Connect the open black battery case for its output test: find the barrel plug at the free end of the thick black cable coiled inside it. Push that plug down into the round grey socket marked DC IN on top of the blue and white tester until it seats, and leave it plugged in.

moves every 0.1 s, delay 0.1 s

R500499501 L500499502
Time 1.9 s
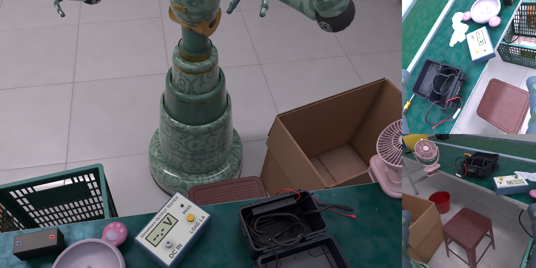C553 R428627446575524438436503423083t500451596i500549597e415659515 L525599400459562432445543572083t500550596i500451597e583621432

hold
Le496503495
Le493505492
L500499501e494505493
R500500502 L501500500t500497500i500505500e494505494
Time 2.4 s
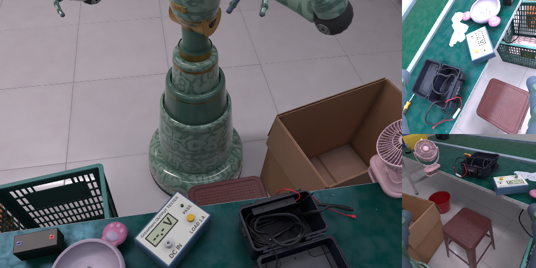C553 R428627446575524438436503423083t500451596i500549597e415658515 L525599400459562432446543572083t500550596i500451597e581623429

L502503497500497501500t500488500i500512500e494506496
L504507493500493502500t500488500i500512500
L507511488501490502500t500489500i500511500
L510515484501488503500t500493500i500511500
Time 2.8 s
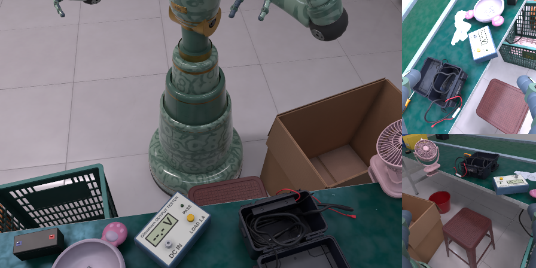C553 R428627446575524438436503423083t500451596i500549597e415659515 L527602397463561430440542568065t500538597i500462597e579627429

L511517480501485504500t500494500i500511500
L512519478501483504500t500495500i500511500
L512520476501483504500t500495500i500511500
L512521476502482504500t500494500i500510500
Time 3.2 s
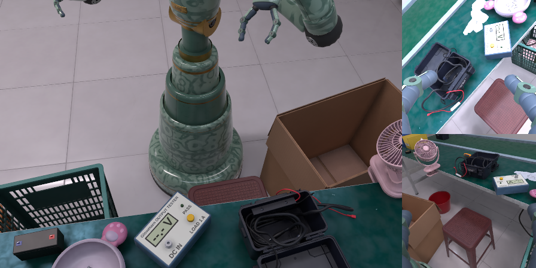C553 R428627446575524438436503423083t500451596i500549597e415659515 L532611386478561424422536551044t500531597i500476597e579634432

L513521476502482504500t500493500i500505500
L513520476501482504500t500492500i500504500
L512520476501482504500i500503499
L512520476501482504500t500490497i500517494
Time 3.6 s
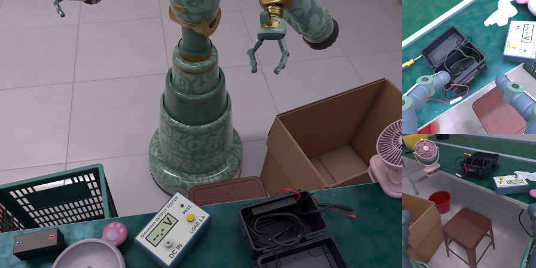C553 R428627446575524438436503423083t500450596i500549597e415659515 L538621375496562422409529528029t500522597i500482597e578637434

L513520476501483504500t500496500i500501500e501497499
L513521476501483505500t500491498i500511497e500495497
L513520476501482505500t500501501i500493502
L512520476501482504500
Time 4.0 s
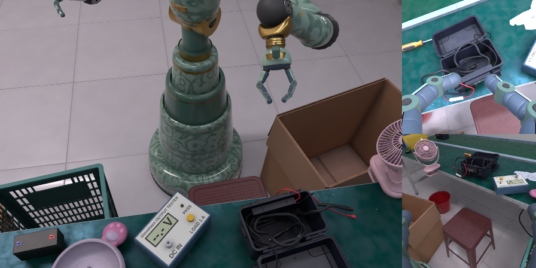C553 R428627446575524438436503423083t500451596i500549597e415659515 L544630363512564424403522503013t500514595i500490595e578635433

L512520476502482504500
L512519476502482504500
L512520476501483504500
L513521476501483505500
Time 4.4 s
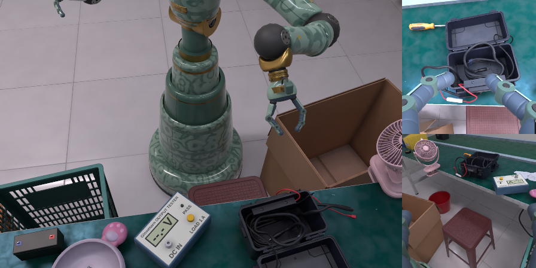C553 R428627446575524438436503423083t500450596i500549597e415659515 L549640352528567432404517477023t500518596i500483596e576631427

L514523476501483504500
L513528476501484504500
L511533480501488503500
L508536486500494501500
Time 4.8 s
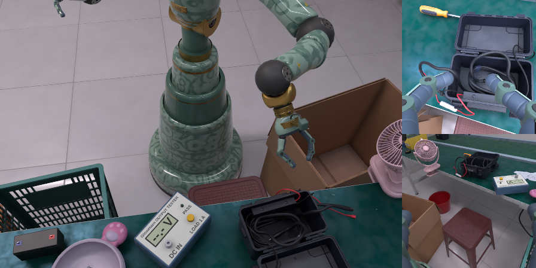C553 R428627446575524438436503423083t500450596i500549597e415659515 L555650342538570440410512457023t500518596i500483596e569634421

L506532491500498500500
L505526495
L503514498
L501504501
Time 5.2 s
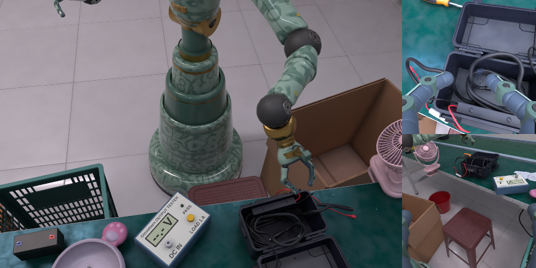C553 R428627446575524438436503423083t500450596i500549597e415659515 L557663338540571442412512454023t500518596i500483596e565639421

hold
hold
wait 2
L500498502
L500497503
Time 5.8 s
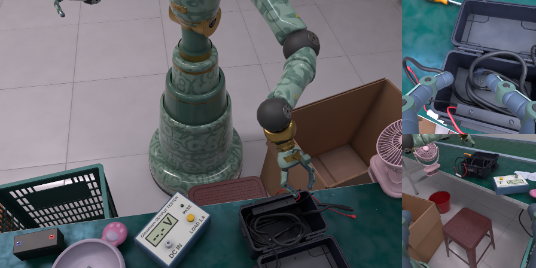C553 R428627446575524438436503423083t500450596i500549597e415659515 L557664338540571442412512454023t500518596i500483596e565639421

hold
hold
hold
R500501501 L500500501
R500507501e494502506 L500506501e489520500
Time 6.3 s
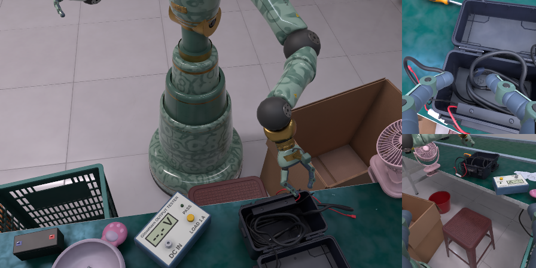C553 R428627446575524438436503423083t500450596i500549597e415659515 L557664338540571442412512454023t500518596i500483596e565639422

R500515501e489507511 L499515501e481539502
R499522502e490513511 L499522502e478546502
R500525502e492515510 L500524502e476545502
R500523502e493515508 L500523502e477540501
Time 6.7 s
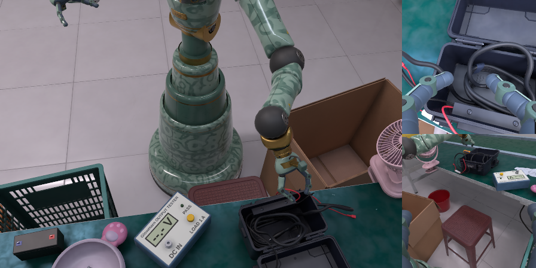C553 R427636446575524438436503423083t500450596i500549597e411664521 L557673338540571442412512454023t500518596i500483596e557657423

R500520501e493515505 L500520501e477536499
R501516501e492514503 L501516501e475534498
R501510502e491510502 L500509501e474529496
Re494502502 Le479516497
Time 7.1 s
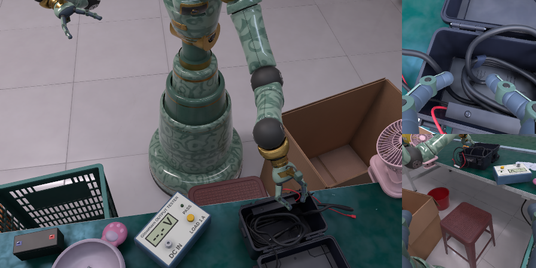C553 R428644446575524438436503423083t500450596i500549597e408669523 L557680338540571442412512454023t500518596i500483596e546672423

hold
L501499502
hold
hold
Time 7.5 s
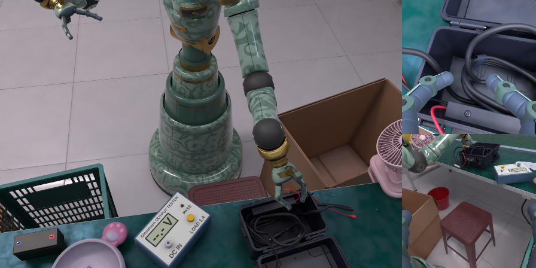C553 R428644446575524438436503423083t500450596i500549597e407669523 L557680339540571442412512454023t500518596i500483596e544673422

L503507498
L506515495500499500500
L508520493
R500499501 L509522491
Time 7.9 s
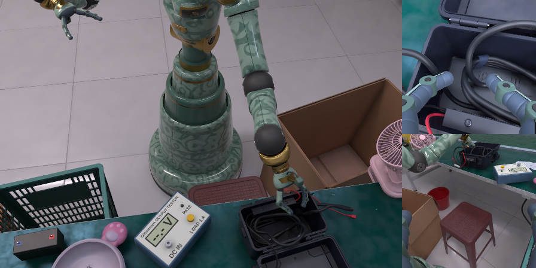C553 R428644446575524438436503423083t500450596i500549597e407669523 L560686336541571442412512453023t500518596i500483596e544673422

L508519491
L507515492
L507511492
L506508493
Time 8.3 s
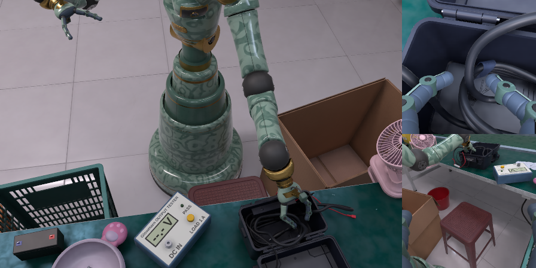C553 R427644446575524438436503423083t500450596i500549597e407669523 L563694331540571442412512453023t500518596i500483596e543670420

L503505497
hold
L501500501500500501500i500499500
hold
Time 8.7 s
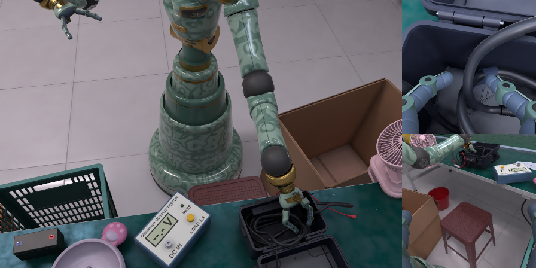C553 R427644446575524438436503423083t500450596i500549597e407669523 L563695331540571442412512453024t500518596i500483596e543670419

hold
Lt500495500i500504500
hold
Lt500495500i500504500
Lt500495500i500504500
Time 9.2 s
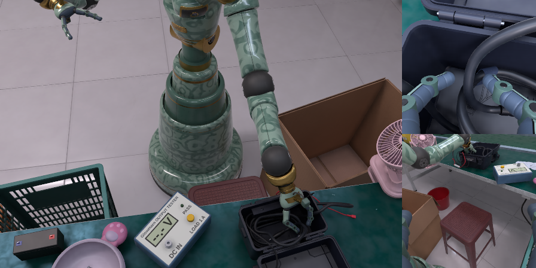C553 R427644446575524438436503423083t500450596i500549597e407669523 L563695331540571442412512453017t500514596i500486596e543670419

Lt500495500i500504500
Lt500495500i500504500
Lt500495500i500504500
Lt500495500i500504500
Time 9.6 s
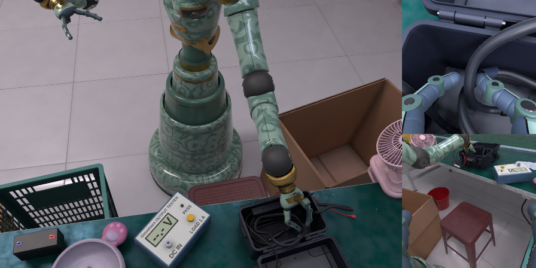C553 R428644446575524438436503423083t500450596i500549597e407669523 L564695331540571442412511453006t500507596i500491597e543670419

Lt500495500i500504500
Lt500495500i500504500
L500497502t500495500i500505500
L500489502t500494500
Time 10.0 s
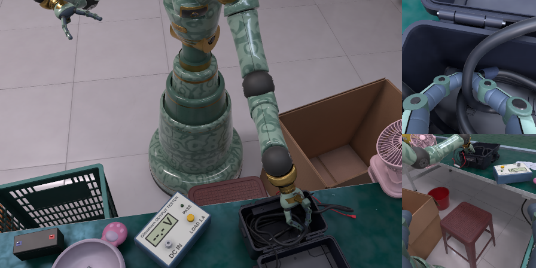C553 R428644446575524438436503423083t500450596i500549597e407669523 L564695331540571442412511453001t500504598i500492598e543670419

L500480501t500494499i500507499
L501469501t500497498i500507499
L501461501t500488494i500516493
L500454501t500481488i500525484
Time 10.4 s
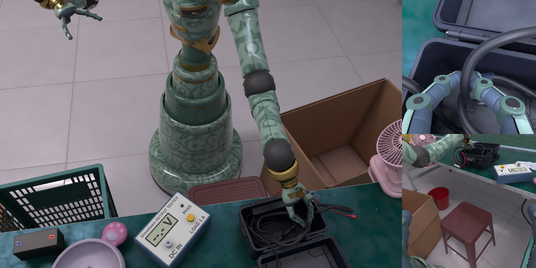C553 R428644446575524438436503423083t500450596i500549597e407669523 L564685331540571442412511453000t500504598i500493599e544667417

L498451503t500476484i500530477
L492453509i500529478
L484461517e499497498
L473477527i500528480e496509506
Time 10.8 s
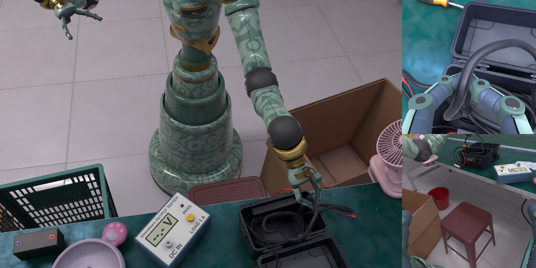C553 R428644446575524438436503423083t500450596i500549597e407669523 L561665333540571442412511453000t500500596i500495597e544664414

L466492534e491519513
L463500537e488522515
L463504535e487521515
L468516523e488519515
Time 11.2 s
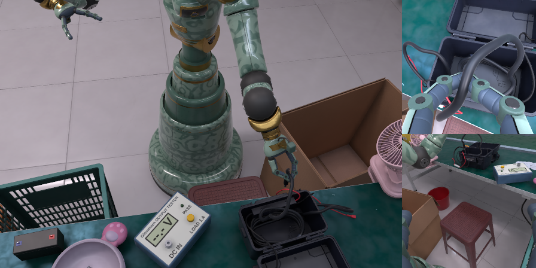C553 R428644446575524438436503423083t500450596i500549597e407669523 L547662347540571442412511453000t500500596i500495597e540673421

L476529510
L486534498
L494533490
L499527486t500481487
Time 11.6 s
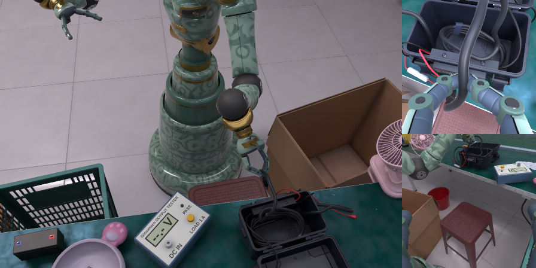C553 R427644446575524438436503423083t500450596i500549597e407669523 L538674350540571442412511453000t500499596i500495597e536678426

L502520485
L504515484
L506513483
L506510485
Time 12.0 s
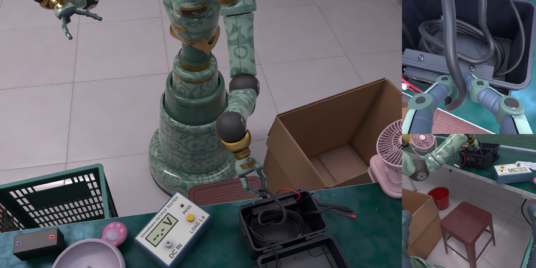C553 R427644446575524438436503423083t500450596i500549597e407669523 L538683343540571442412511453000t500499596i500494598e535677424

L504508488i500529478
L502504493
hold
L501499501
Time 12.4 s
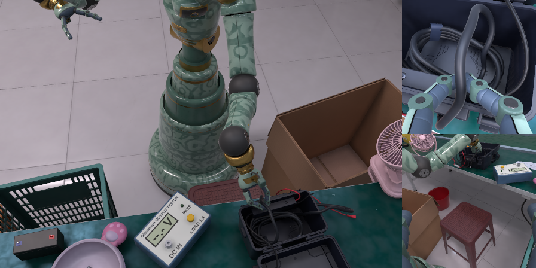C553 R427644446575524438436503423083t500450596i500549597e407669523 L540687338540571442412511453000t500498596i500494598e534675422

hold
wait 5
Lt500485489i500527481
Lt500497496i500514491
Lt500511500i500498498
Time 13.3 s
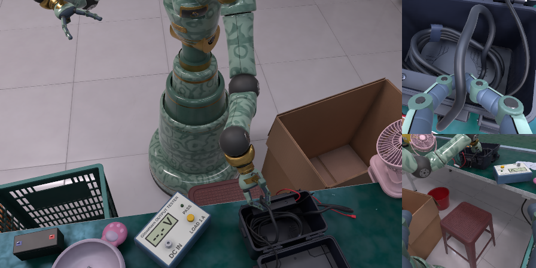C553 R427644446575524438436503423083t500450596i500549597e407669523 L540687338540571442412511453000t500499596i500494598e534675422

Lt500516501i500492499
Li500490500
hold
Li500496500
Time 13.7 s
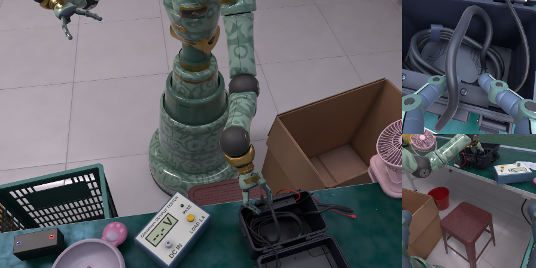C553 R427644446575524438436503423083t500450596i500549597e407669523 L540687338540571442412511453017t500514597i500486597e534675422

Li500499500
L499497505
L496493512
L493490520499500499500e503507510
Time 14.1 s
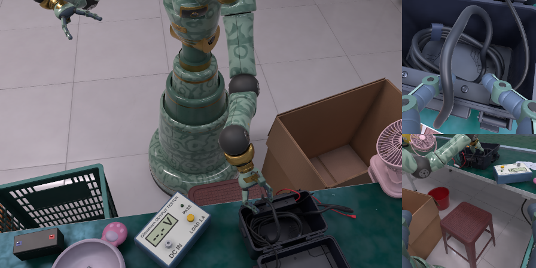C553 R427644446575524438436503423083t500450596i500549597e407669523 L539685340540571442412511453019t500515597i500485597e535676423

L490488528498500499500i500501500e504510514
L491493528494500499500
L494506522489501498500
L497515515485502498500
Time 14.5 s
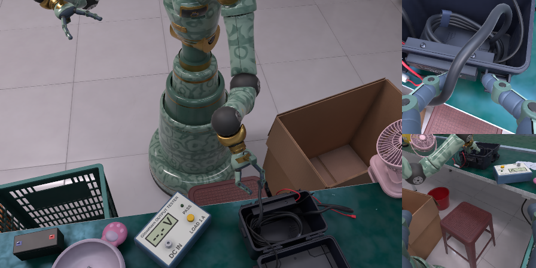C553 R427644446575524438436503423083t500450596i500549597e407669523 L535684351541564435412509453018t500515597i500485597e537683433

L499519511483503498500
L500521510483503498500
L500521509484503498500i500501500
L499519508486503498500
